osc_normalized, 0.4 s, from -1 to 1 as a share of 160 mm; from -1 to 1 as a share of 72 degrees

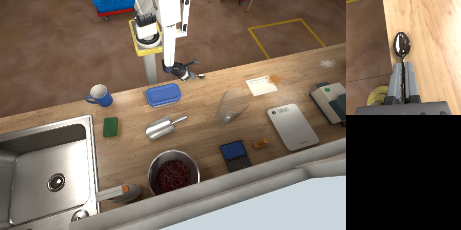R 347 196 19, 7 76 -65, 100 -9 0, 5. Camera 867 -86 768, -39 13 -91, 27 96 2

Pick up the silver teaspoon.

[0.003, 0.003, 0.020, 0.000, 0.000, 0.000, 0.87]
